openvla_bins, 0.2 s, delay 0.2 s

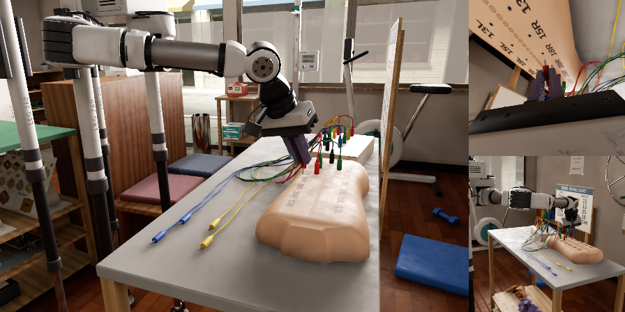R 144 3 722, 42 79 45, -75 2 66, 11. Base. Camera 1130, -3 -96 -30

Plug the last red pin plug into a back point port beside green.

153 129 145 160 149 120 0 128 128 128
